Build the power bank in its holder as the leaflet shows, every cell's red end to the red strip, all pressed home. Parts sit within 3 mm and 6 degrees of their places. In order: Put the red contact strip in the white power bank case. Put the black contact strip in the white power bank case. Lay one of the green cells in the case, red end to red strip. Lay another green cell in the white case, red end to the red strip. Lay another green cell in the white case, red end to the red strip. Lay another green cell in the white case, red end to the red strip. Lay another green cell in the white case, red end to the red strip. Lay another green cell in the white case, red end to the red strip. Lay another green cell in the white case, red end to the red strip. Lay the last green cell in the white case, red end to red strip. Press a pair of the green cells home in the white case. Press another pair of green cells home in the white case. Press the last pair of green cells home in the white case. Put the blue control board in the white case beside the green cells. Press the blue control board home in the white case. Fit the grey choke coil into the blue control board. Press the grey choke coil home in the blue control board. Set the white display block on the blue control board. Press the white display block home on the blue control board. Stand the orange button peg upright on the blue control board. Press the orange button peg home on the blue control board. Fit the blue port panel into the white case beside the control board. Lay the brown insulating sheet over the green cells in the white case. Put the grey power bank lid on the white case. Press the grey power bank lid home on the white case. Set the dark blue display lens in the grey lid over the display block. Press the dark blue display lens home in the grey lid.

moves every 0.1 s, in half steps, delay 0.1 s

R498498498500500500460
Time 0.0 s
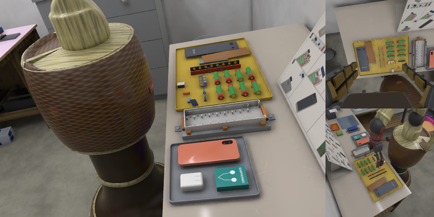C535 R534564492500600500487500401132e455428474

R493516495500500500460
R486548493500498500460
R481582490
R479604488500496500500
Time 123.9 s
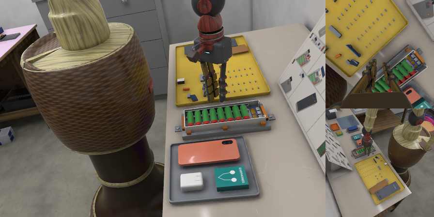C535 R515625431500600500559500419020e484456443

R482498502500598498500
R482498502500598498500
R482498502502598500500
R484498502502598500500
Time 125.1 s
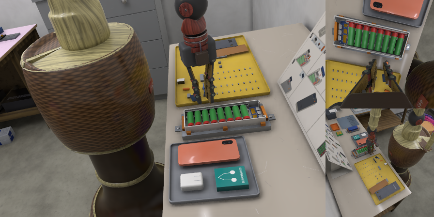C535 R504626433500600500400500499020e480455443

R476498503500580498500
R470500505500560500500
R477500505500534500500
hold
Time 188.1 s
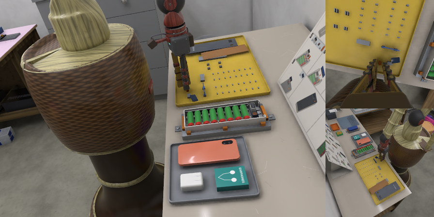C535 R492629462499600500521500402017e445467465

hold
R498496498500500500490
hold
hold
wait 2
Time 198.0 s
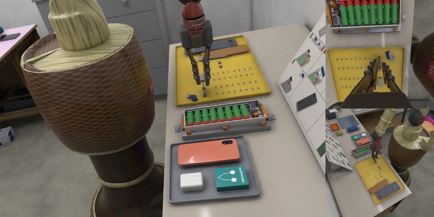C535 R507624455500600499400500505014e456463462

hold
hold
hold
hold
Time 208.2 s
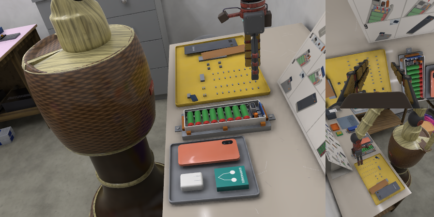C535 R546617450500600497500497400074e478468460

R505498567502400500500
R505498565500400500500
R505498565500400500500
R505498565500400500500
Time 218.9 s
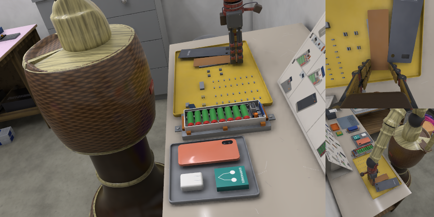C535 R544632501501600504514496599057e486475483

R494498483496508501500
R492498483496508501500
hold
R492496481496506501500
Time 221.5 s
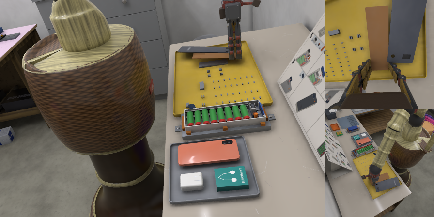C535 R543629501496598478519522596056e488478494

R494498491480498503500
hold
hold
R500494502
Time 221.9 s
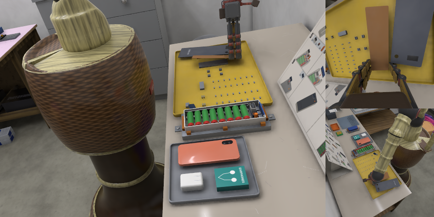C535 R543630500494595468517533593056e489480497

hold
hold
hold
R498492498
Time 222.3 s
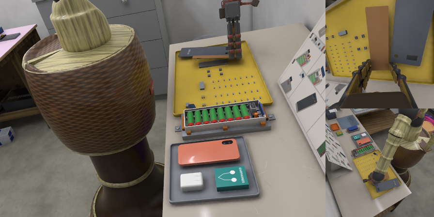C535 R543629501494594468517533593056e489480497

R498486498
R498478498
R498472498500500500508
R498468498
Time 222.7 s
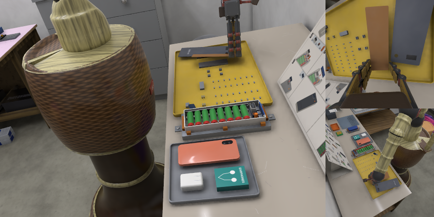C535 R543627501494595468517533593056e487477496

R497466497
R491456486500502500500
R483444469502510500500
R465454438503536497500
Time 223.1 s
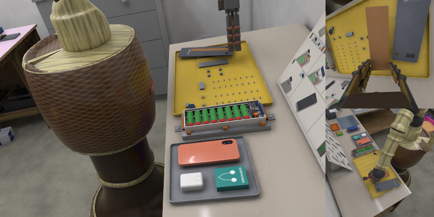C535 R542619499494595468519532593057e483471493

R449474413505564497500
R446492408505582495500
R452498415505590493500
R455500420502594491500
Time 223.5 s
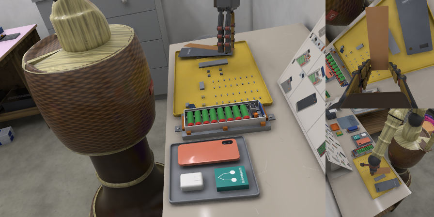C535 R532614482485596478562527574057e479465480

R455500422500596490500
R453500420498594490500
R453498419498594490500
R453500419496594491500
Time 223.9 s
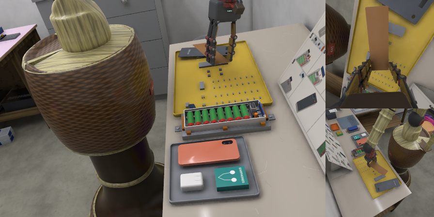C535 R523615465481598491597520515057e474461467

R455500418492594492500
R455500420490594492500
R455498420490594494500
R455500420489594496500
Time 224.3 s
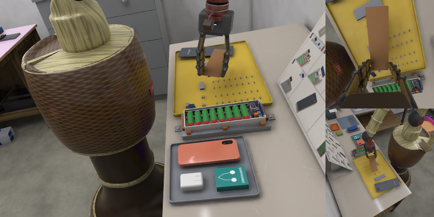C535 R513615448484599500583513446057e467459457

R455498418489594498500
R454500416487594499500
R454500414488590501500
R452500417490572502500
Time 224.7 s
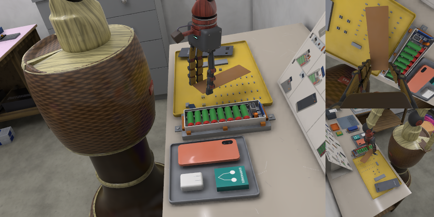C535 R503616431487599503528507404057e461458449

R455502420492552502500
R462504435495530503500
R473506455497512503500
R486502476
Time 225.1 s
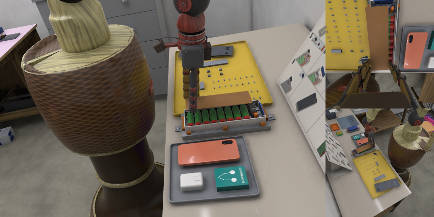C535 R495617415487599504494504400057e459459442

hold
hold
hold
hold
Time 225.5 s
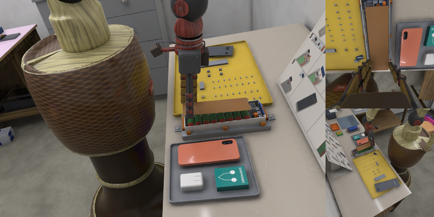C535 R494617413486599503494502400057e459459442

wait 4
R500498502
hold
R498498502
hold
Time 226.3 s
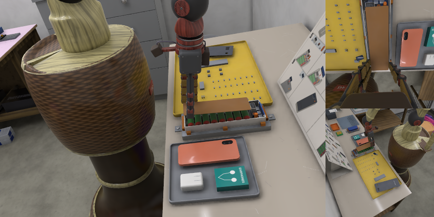C535 R494617414486599503494503400057e459459442

hold
hold
R500508502498500498500
R503518503
R503522503
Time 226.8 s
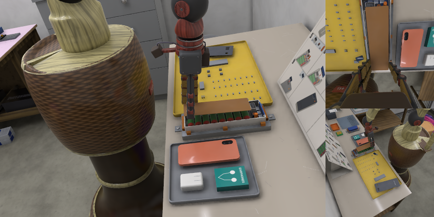C535 R494620414487599502494502400057e460460441

R500518502
R498512500
R498508500
R498506500
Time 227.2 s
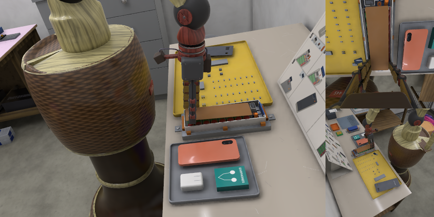C535 R495623414487599502494502400057e462463440

R498504500500498500510
R498500500500498500507
hold
hold
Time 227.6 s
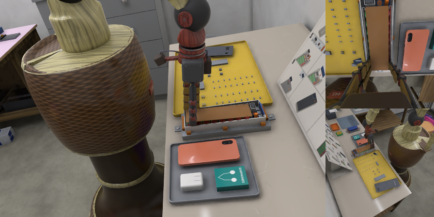C535 R495624414487599502495502400057e463463440

hold
hold
hold
hold
R498494500500500498503
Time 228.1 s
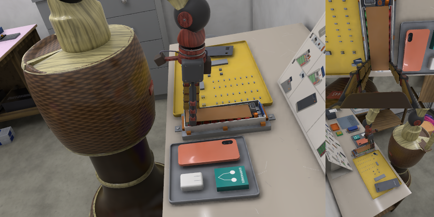C535 R495624414487599502495502400063e463463440

R498492500
hold
hold
hold
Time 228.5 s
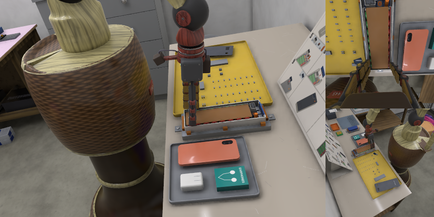C535 R494623414488599502495502400066e462463440

hold
hold
R498496500
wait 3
R498490500
R499480506500500500525
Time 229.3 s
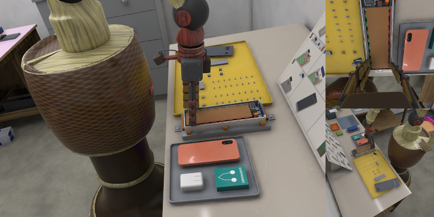C535 R494623414487599502495502400067e462462440

R500470529500502500500
R503466557
R506476591500504498500
R508488617500506498500
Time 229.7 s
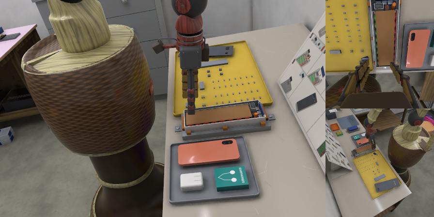C535 R496617425488599502493501400074e458457448

R507496630500506498500
R510500631501508496500
R508502632503510495500e496498554
R508500632503510495500e496500554
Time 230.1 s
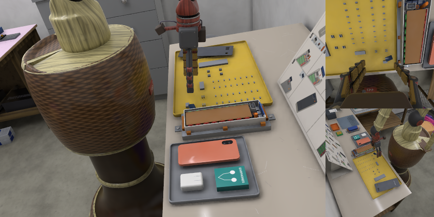C535 R498617453490600500487499401092e457456461

R508498632503508495500e500500553
R510500631503508495500e504502552
R509502629503510495500e508506552
R507500630503510497500
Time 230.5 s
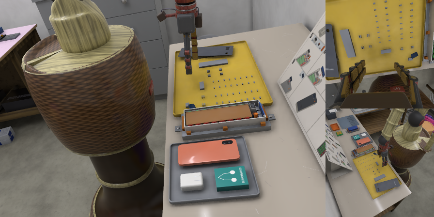C535 R500618480493600499481498402092e458456473

R507498630503508497500
R509500629503508495500
R509500629503508495500
R506502626503508497500
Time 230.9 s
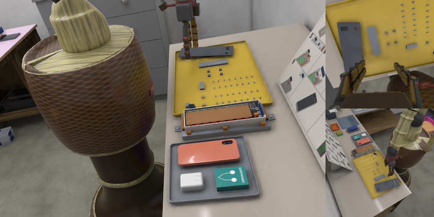C535 R503618508496600498475498403092e460458486

R505506612504506499500
R505512593504504499500
R504522563
R502526536
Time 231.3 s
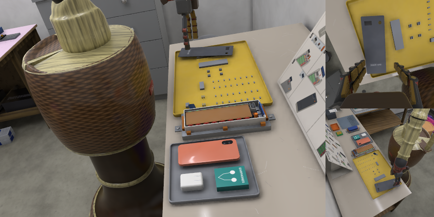C535 R504622528497600499472498404092e463462497

R499518515
hold
hold
hold
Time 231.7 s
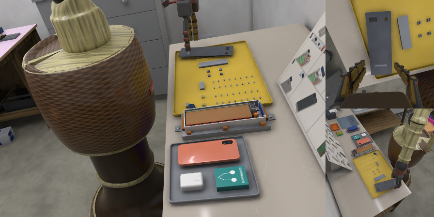C535 R504624530497600500472499404092e464464499

hold
hold
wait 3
R508502490500498500500e518500508
R515508484e526504506
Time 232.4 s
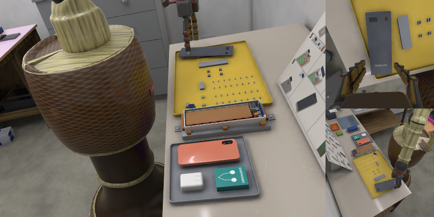C535 R504624530497600500472499404092e466464499

R513516487500498500500
R503524493
R498518498
R496514499
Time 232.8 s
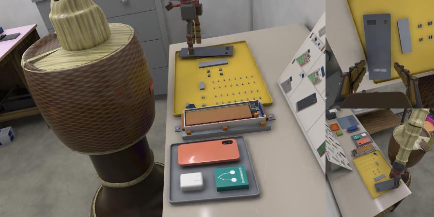C535 R507629528497600500473499404092e469467500

R498508498
R498504498
R500500498
hold
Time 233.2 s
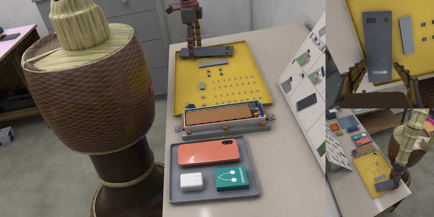C535 R507631528497600500473499404092e470468501

hold
R498496498502500500483
hold
hold
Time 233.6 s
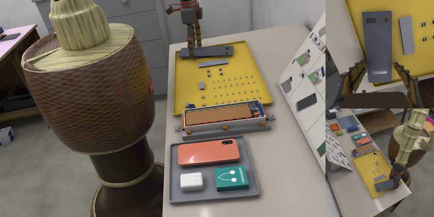C535 R507631528497600500473499404092e470468501

hold
hold
hold
hold
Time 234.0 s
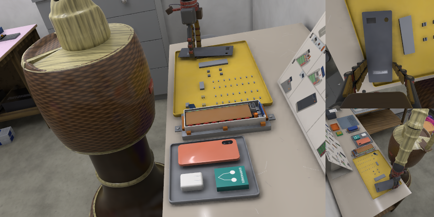C535 R507631528497600500473500404082e470468501

hold
hold
R498498498500500500492
hold
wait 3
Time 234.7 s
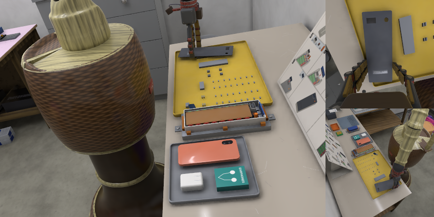C535 R507631528497600500473500404081e470468501

hold
hold
R498494498
R498488500
R500480500
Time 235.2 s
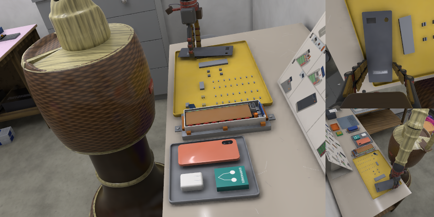C535 R507630528497600500473499404081e470467500

R500470498
R499450494
R499432486
R498440445500498500500
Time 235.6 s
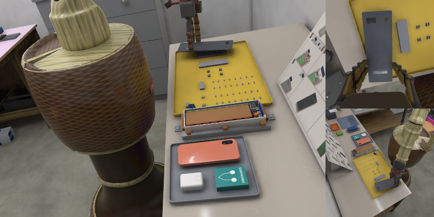C535 R507621527497600501473500404081e465461496

R498458400500496500500
R500480373500494500500
R501494369500494498500
R499500369498492498500
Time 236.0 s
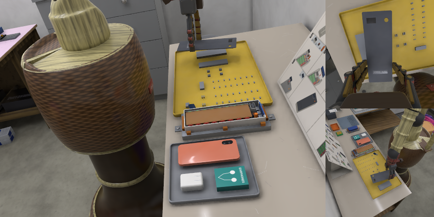C535 R507616503498600503477502403081e461455483

R499500369498490498500
R499500369498490498500
R496500367500492498500
R498500367499492496500
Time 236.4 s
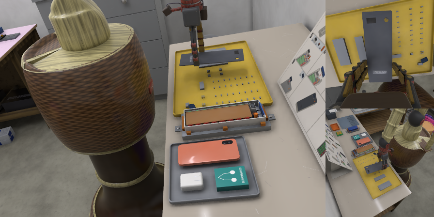C535 R507616476499600504483504401081e460453470

R498500367498492498500
R498500367498492498500
R498500367498492498500
R497502369498492498500
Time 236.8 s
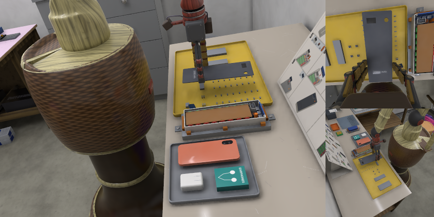C535 R507616448500600506489506401081e460454457

R498500373498492498500
R498500385498494500500
R498502402498496500500
R498506427
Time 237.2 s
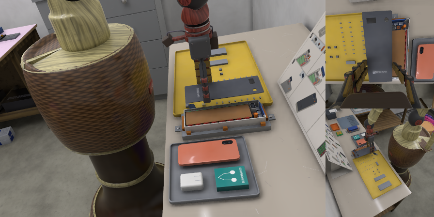C535 R507617424500600507494507400081e461457445

R498506447
R498504472
hold
hold
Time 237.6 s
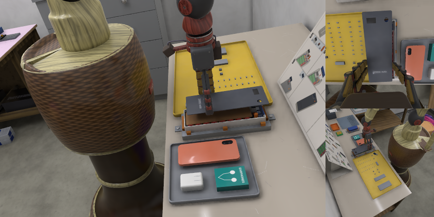C535 R507618417500600506494506400081e462458441

hold
hold
hold
R490510490
R481520480
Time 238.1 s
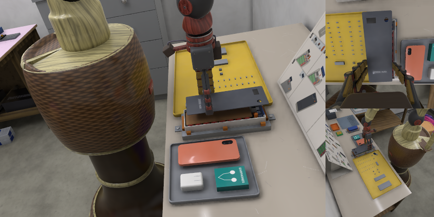C535 R507618417500600505494505400081e462459441

R481522482500500500500
R489514486
R495510495
R498508500
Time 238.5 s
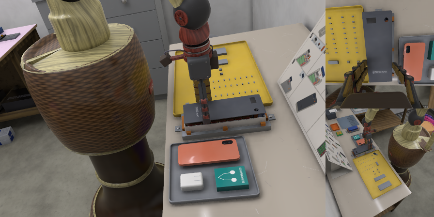C535 R504623413500600506494506400081e463461438

R498506502
R498504500
R498500498
R497498497498500500500
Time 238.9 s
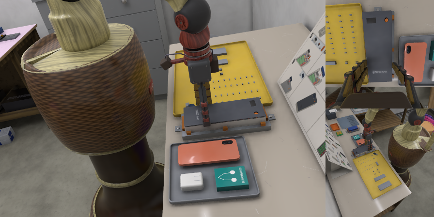C535 R504625413500600505494505400081e464462437

R497500497494500501500
R500500498490500500500
R500500500
hold
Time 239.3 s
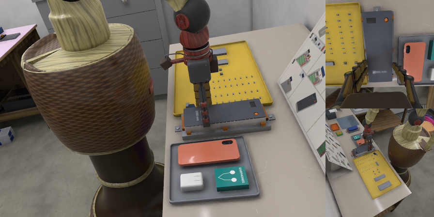C535 R503625414500600501494501400081e465462439

R498498500
R498500500498500500510
R498500500498500500508
hold
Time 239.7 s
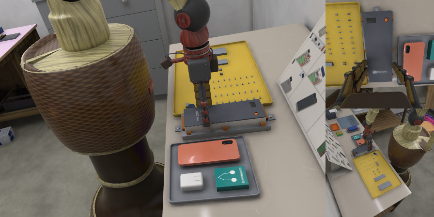C535 R504625414500600500494500400081e465462439

hold
hold
hold
hold
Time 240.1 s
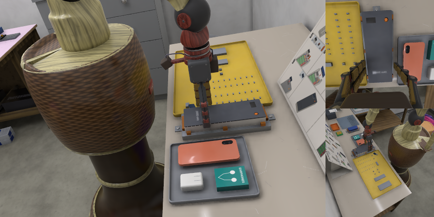C535 R504625413499600500494500400089e465462439

hold
hold
hold
R498496502
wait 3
R498488500
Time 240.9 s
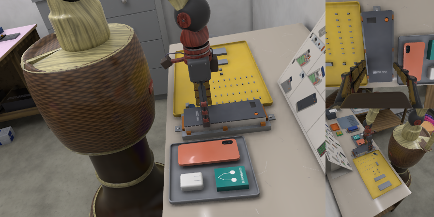C535 R503625414499600500494500400089e465462439

R502480502
R520482499
R541492499500498500500
R555498498
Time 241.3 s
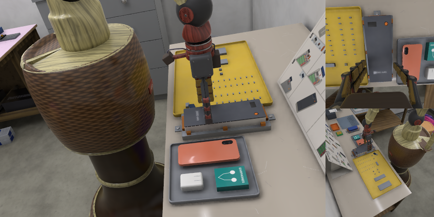C535 R508623413500600500494500400089e466461440

R551498499
R529496500
R508496500
hold
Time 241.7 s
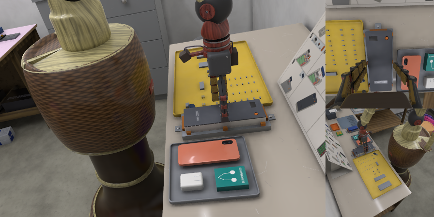C535 R516623413499600500495500400089e470463439

R496496501502500498460
R498498500502500500460
R498498500500500500460
hold
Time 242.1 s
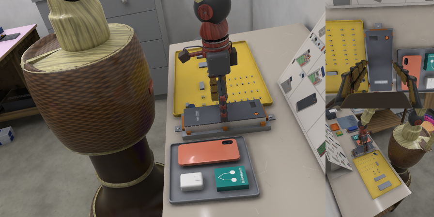C535 R515623413500600501495501400088e470463439

R498496500
R498496500500500500460
R498496500500500500460
R498498500500500500460
